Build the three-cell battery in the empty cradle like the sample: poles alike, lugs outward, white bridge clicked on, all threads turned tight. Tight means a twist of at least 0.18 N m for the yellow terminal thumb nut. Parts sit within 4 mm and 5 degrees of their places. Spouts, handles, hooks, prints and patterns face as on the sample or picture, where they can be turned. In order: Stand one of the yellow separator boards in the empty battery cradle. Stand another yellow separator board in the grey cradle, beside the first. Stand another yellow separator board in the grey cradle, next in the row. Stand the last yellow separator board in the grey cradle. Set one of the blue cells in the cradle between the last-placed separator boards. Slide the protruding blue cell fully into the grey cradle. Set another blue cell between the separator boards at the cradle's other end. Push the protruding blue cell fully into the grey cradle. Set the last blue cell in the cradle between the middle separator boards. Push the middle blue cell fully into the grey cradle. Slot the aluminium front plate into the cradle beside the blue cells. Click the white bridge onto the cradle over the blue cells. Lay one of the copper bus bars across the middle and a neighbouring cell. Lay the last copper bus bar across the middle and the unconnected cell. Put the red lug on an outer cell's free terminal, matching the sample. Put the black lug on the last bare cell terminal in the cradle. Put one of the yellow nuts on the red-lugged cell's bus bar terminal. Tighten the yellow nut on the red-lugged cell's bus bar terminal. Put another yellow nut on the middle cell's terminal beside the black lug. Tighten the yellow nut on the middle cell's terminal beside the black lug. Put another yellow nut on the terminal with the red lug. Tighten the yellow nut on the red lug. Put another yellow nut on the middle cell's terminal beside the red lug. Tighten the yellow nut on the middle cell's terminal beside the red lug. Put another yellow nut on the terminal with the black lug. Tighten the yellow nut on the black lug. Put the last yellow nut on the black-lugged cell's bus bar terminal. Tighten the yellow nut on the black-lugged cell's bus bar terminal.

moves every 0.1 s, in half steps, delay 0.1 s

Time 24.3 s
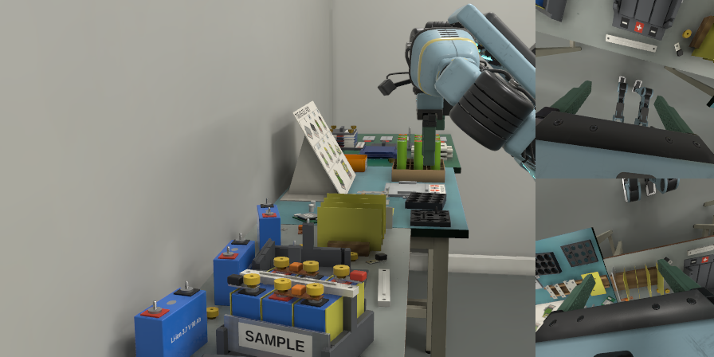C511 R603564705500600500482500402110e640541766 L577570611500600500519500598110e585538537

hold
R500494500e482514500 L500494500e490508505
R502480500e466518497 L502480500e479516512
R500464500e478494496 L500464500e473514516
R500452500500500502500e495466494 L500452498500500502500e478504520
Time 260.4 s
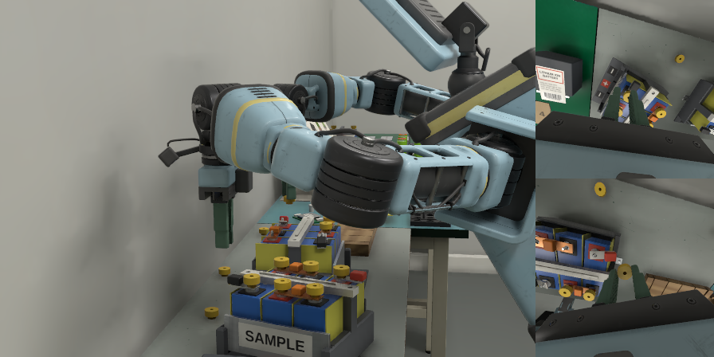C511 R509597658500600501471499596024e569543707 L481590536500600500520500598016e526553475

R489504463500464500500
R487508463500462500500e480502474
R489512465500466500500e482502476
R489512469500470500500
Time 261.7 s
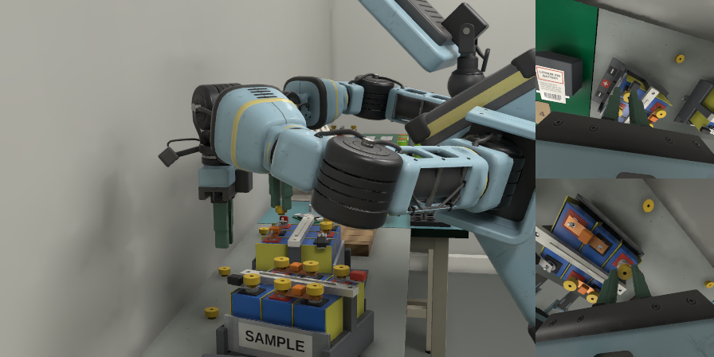C511 R505600644500600501432499573024e561545697 L481590536500600500520500598016e526553475

R500514500
R500514500
R500514500
hold
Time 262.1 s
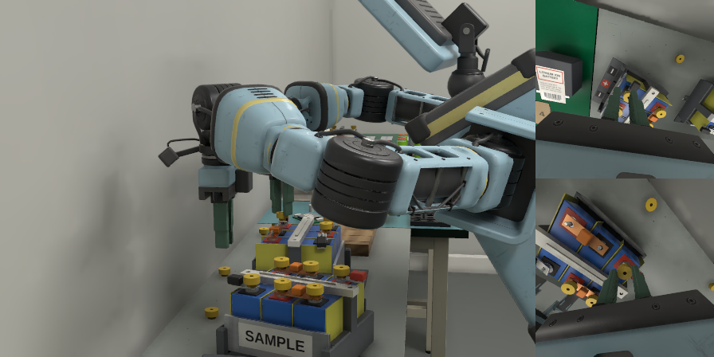C511 R505603644500600500432500573024e561547698 L481590536500600500520500598016e526553475

R500506500
hold
hold
R500506500500514500500
R500506500500534500500
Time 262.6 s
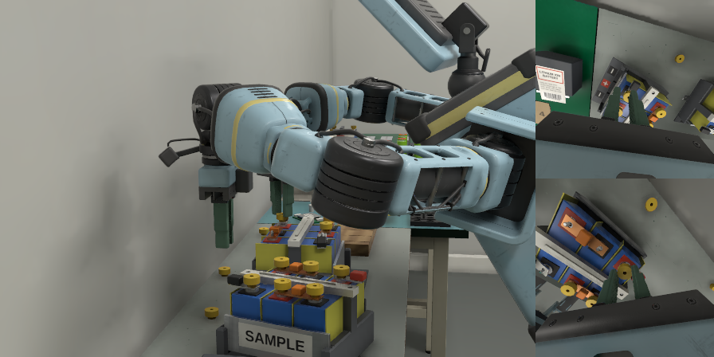C511 R505603644500600500433500574024e561547698 L481590536500600500520500598016e526553475

R502506500500566500500
R502506500500596500500
R502506500500610498500e500488496
R502506500500612498500
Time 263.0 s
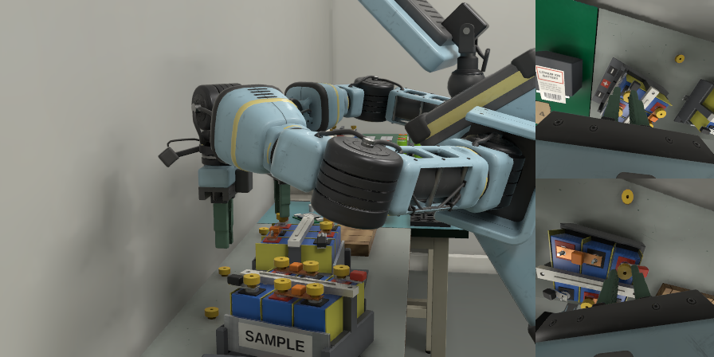C511 R505604644499600500481500598024e562546698 L481590536500600500520500598016e526553475

R502506500500614498500
R502506500500614498500
R502506500500614498500e499486494
R502506500500612498500
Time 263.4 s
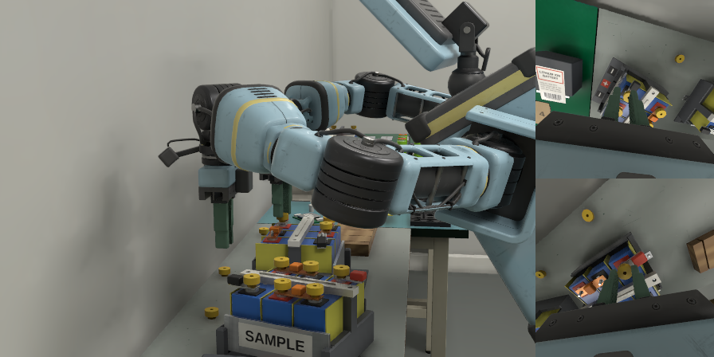C511 R505604644499600500560500580024e562544697 L481590536500600500520500598016e526553475

R502506500500612498500
R502506500500614498500
R502506500500614498500
R502506500500608498500e501480492
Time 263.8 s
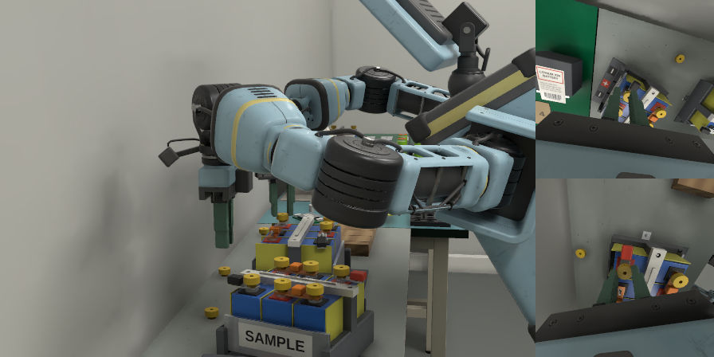C511 R505604644499600500599501510024e562540697 L481590536500600500520500598016e526553475

R502504500500582498500
R502504500500550498500
R502504500500512500500
R502504500500476500510
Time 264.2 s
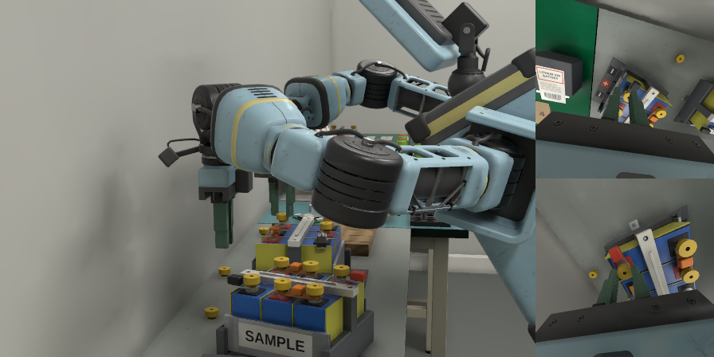C511 R505604644499600500592501461024e563537696 L481590536500600500520500598016e526553475

R502504500500436498509
R500502500500406500500
R498500500500394500500
R500500500500390500500
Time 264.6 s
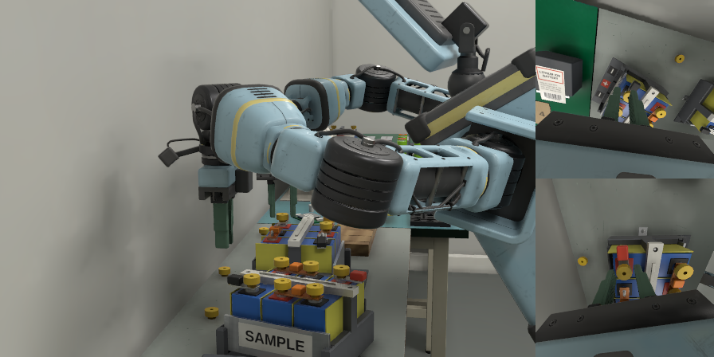C511 R505604644499600500599501512033e562540696 L481590536500600500520500598016e526553475

R500500498500390500500
R500500500500392502500
R500500500500392500500e500506502
R500498500500390500500
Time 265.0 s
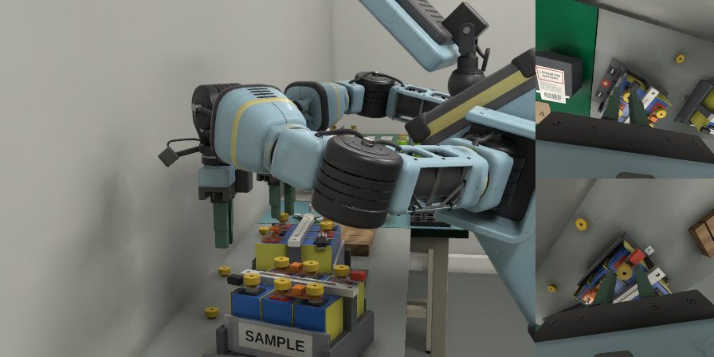C511 R505604644500600500560500580033e562543697 L481590536500600500520500598016e526553475

R498498500500390500500
R500500500500390500500
R500502500500390500500
R500500500500392500500
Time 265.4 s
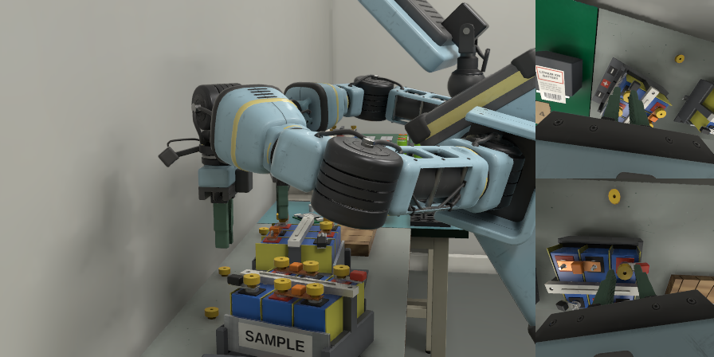C511 R505604644500600500483500599033e561546697 L481590536500600500520500598016e526553475

R500500500500392500500e500506502
R500500500500392500500
R500500500500390500500
R500502500500390500500
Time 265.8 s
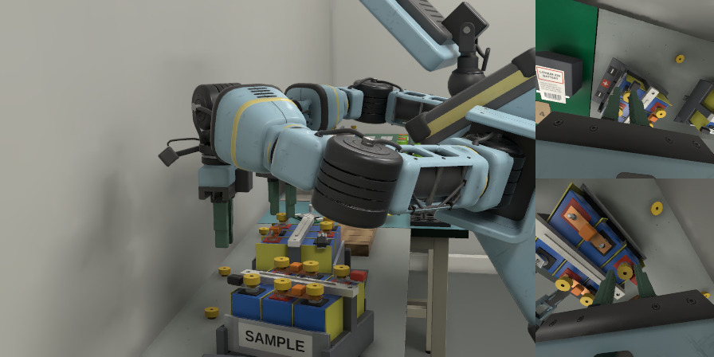C511 R505604644500600501418499557033e561548698 L481590536500600500520500598016e526553475

R500500500498390500500
R500500500500390500500e500504502
R500500500500392500500
R500500500500396500500
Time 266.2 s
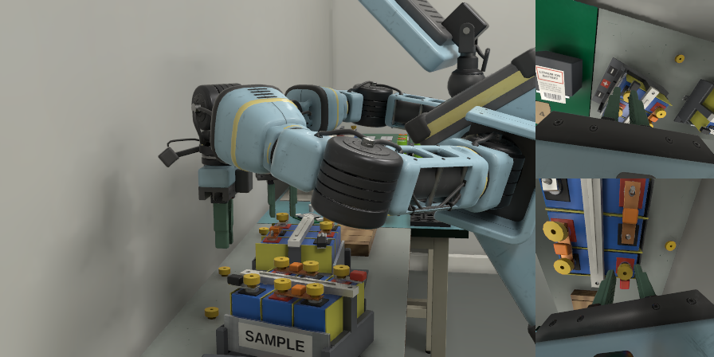C511 R505604644499600501402500479033e561550698 L481590536500600500520500598016e526553475

R498500500500420500500
R500500500500452500467
R500500500500492500500
R500500500500526500500
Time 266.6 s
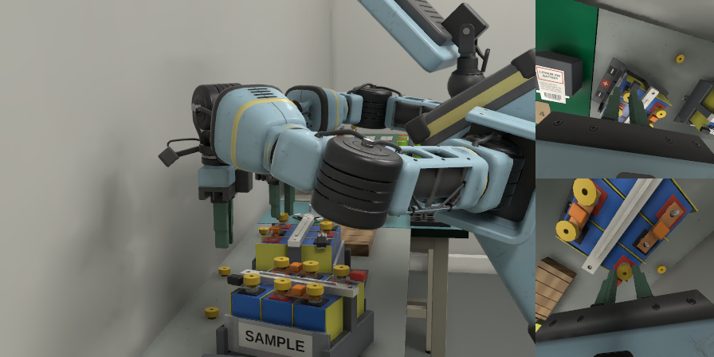C511 R505604644499600500424500435026e561551698 L481590536500600500520500598016e526553475

R500500500500564500500
R500500500500594500500e500490498
R500500500500608500500
R500500500500610500500
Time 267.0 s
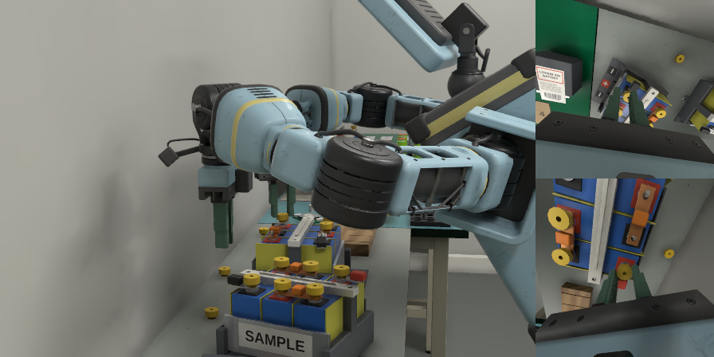C511 R505604644499600500402500482025e561550698 L481590536500600500520500598016e526553475

R500500500500608500500e500490498
R500500500500608500500
R500500500500610500500
R500500500500610500500e502486498
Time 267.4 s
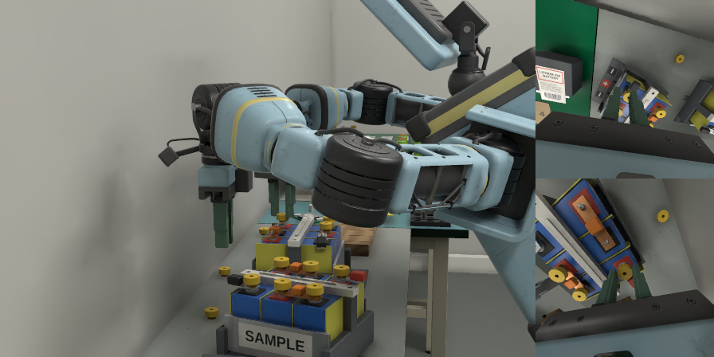C511 R505604644499600500419499559025e561548698 L481590536500600500520500598016e526553475

R500500500500610500500
R502500500500608500500
R502500500500608500500
R502500500500610500500
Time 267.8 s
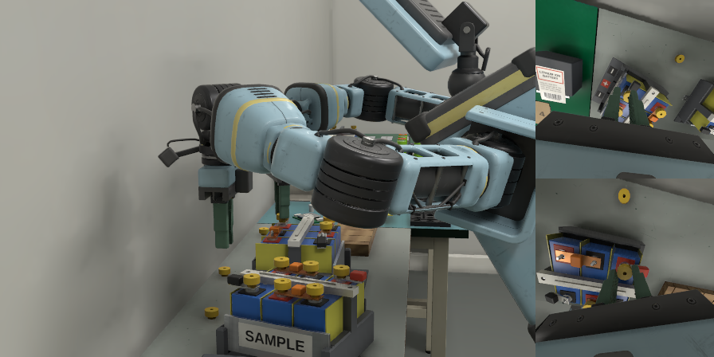C511 R505604644499600500486499599025e561546698 L481590536500600500520500598016e526553475

R502500500500610500500e499484494
R502500500500610500500
R502500500500608500500
R502500500500608500500
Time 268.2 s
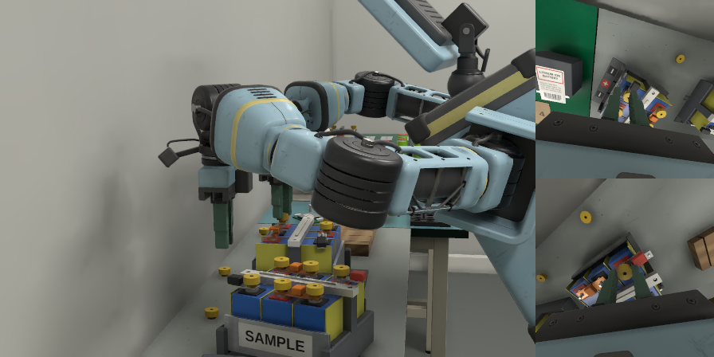C511 R505604644499600501563500578025e562543697 L481590536500600500520500598016e526553475

R502500500500610500500
R502500500500610500500e499482492
R502500500500610500500
R502500500500604500500
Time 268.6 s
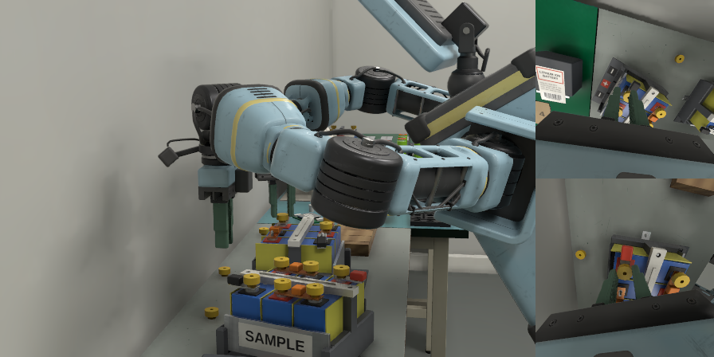C511 R505604644499600501600501509025e562540696 L481590536500600500520500598016e526553475

R502500500500580500500
R502500500500550500500
R502500500500524500500
hold
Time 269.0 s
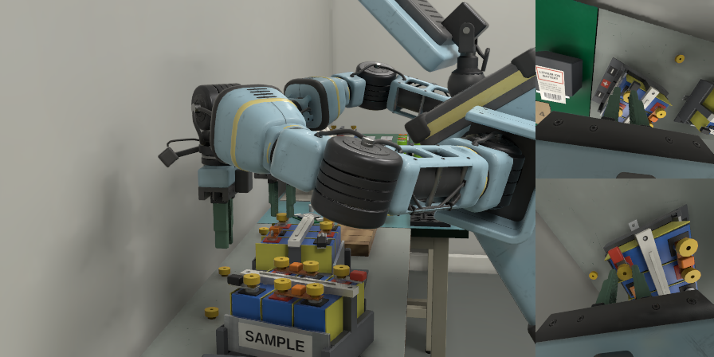C511 R505604644499600501591501459025e562538696 L481590536500600500520500598016e526553475

hold
R502500500500484500500
R502500500500464500510
R500500500500432500507
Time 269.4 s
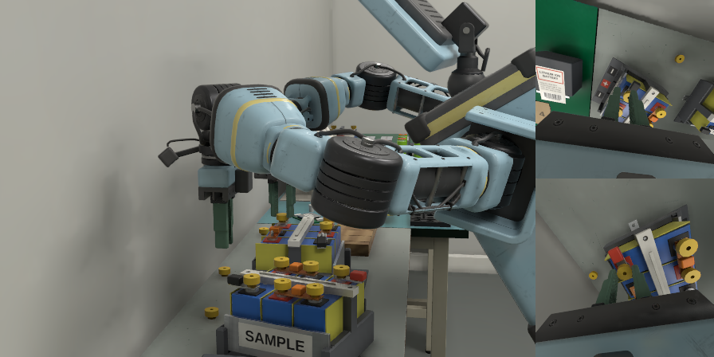C511 R505604644500600501593501464026e562538696 L481590536500600500520500598016e526553475

R500498500500404500500e500508504
R500500500500392500500
R500500500500392500500
R500500500500392500500
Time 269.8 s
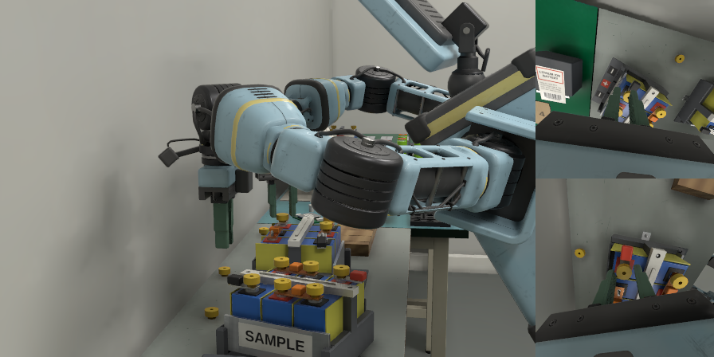C511 R505604644500600501595500532032e562540696 L481590536500600500520500598016e526553475

R498500500500390500500
R500500500500390500500
R500500500500390500500e500510504
R500500500500392500500
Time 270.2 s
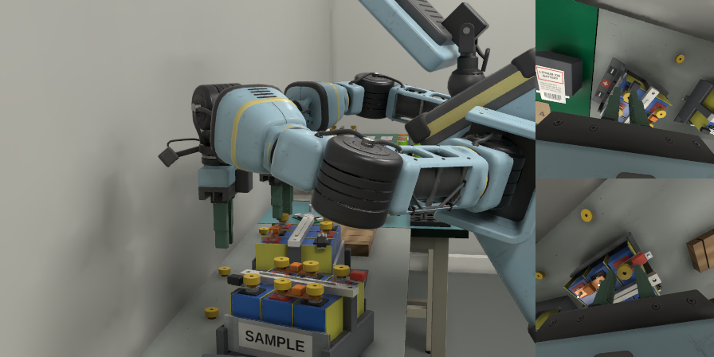C511 R505604644499600501543500590032e562544697 L481590536500600500520500598016e526553475

R500500500500390500500
R500500500500390500500
R500500500500390500500
R500500500500392500500e498508500
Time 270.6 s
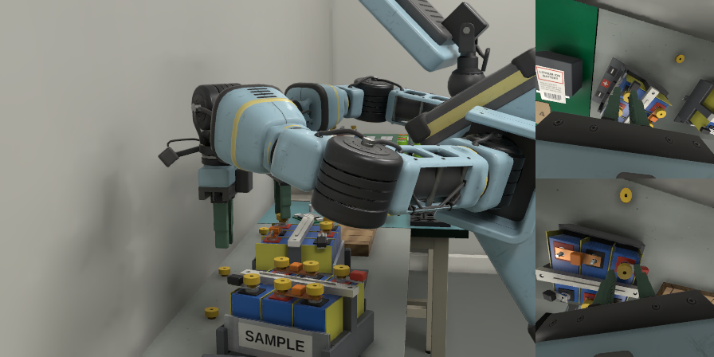C511 R505604644500600501464499593032e561547698 L481590536500600500520500598016e526553475

R498500500500392500500
R500500500500390500500
R500500500500390500500
R500500500500390500500e500504502
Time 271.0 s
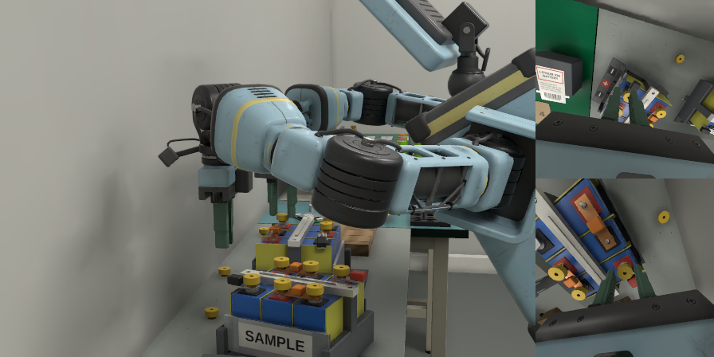C511 R505604644499600501408499538032e561549698 L481590536500600500520500598016e526553475

R500500500500392500500
R500500500500392500500
R500500500500396500500
R500500500500420500500
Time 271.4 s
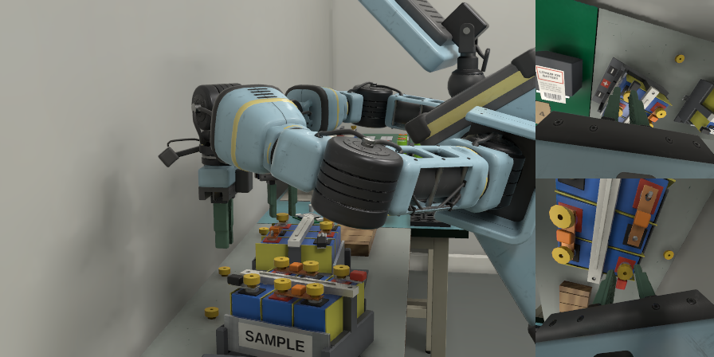C511 R505604644499600500408499460032e561550698 L481590536500600500520500598016e526553475

R500500500500452500468
R500500500500490500500
R500500500500526500500
R500500500500566500500e500490498
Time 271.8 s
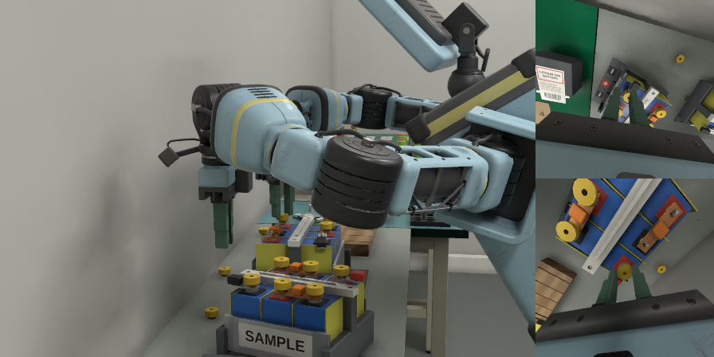C511 R505604644499600500421500439025e561552698 L481590536500600500520500598016e526553475

R500500500500594500500
R500500500500606500500
R500500500500610500500
R500500500500610500500e500488500
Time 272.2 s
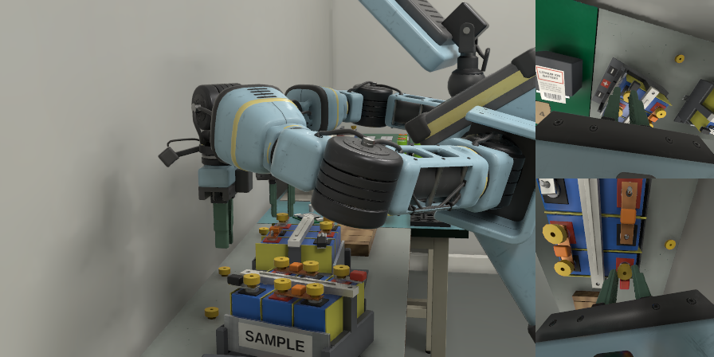C511 R505604644499600500400499502025e561550698 L481590536500600500520500598016e526553475

R500500500500608500500
R500500500500608500500
R502500500500610500500
R502500500500610500500e504484500
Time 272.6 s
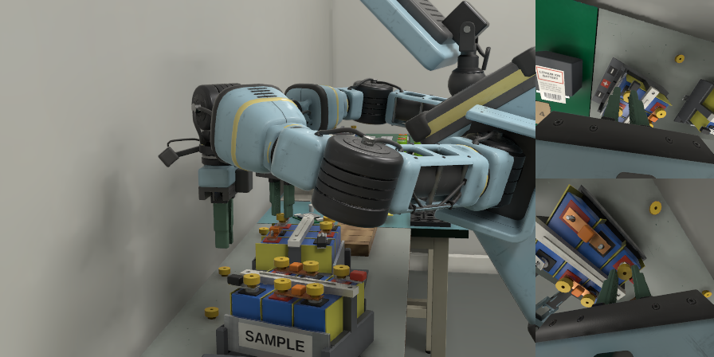C511 R505604644499600501432499574025e561548698 L481590536500600500520500598016e526553475

R502500500500610500500
R502500500500608500500
R502500500500608500500
R502500500500608498500
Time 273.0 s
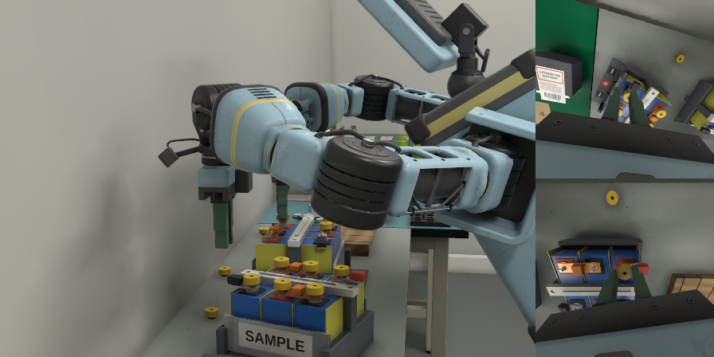C511 R505604644499600501507499600025e562545698 L481590536500600500520500598016e526553475

R502500500498610498500
R502500500500610500500e502482496
R502500500500608500500
R502500500500608500500
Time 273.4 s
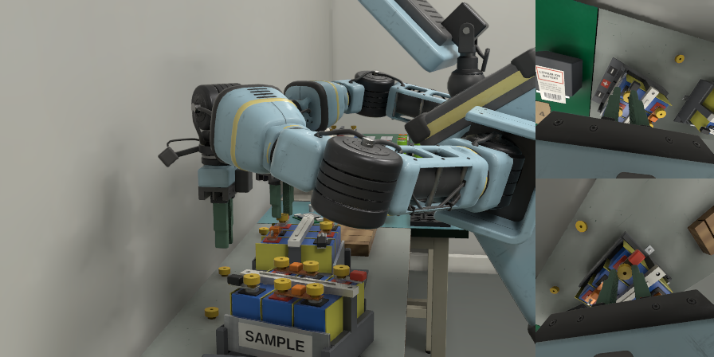C511 R505604644499600501577500564025e562543697 L481590536500600500520500598016e526553475

R502500500500610500500
R502500498500610500500
R502500498500604498500
R502500498500580500500e501484494
